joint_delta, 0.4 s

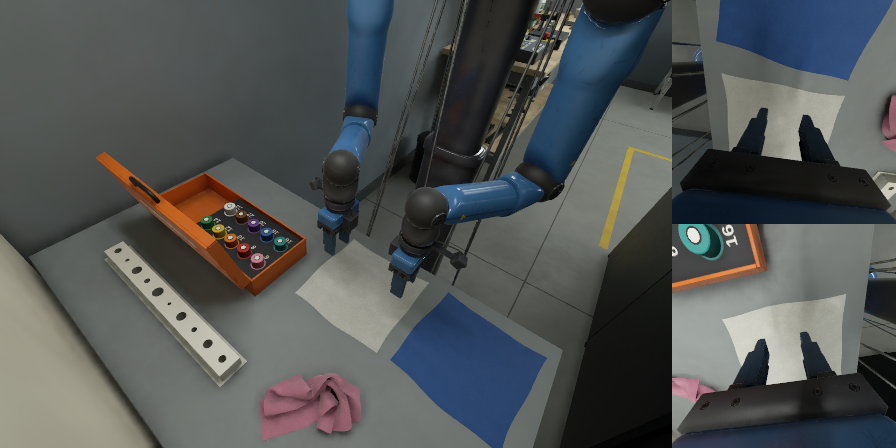R joints -29 -12 115 0 -102 -61, 324 -83 106, 0 1 -100, -100 1 0, 45. L joints -24 -14 117 0 -102 -66, 321 108 107, 0 0 -100, 100 0 0, 45. Torso joints 845. Base. Camera 772 252 701, -58 -44 -69, -63 77 4

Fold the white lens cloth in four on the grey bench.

R503500395500606496500 L499503392500607501500 B500500500
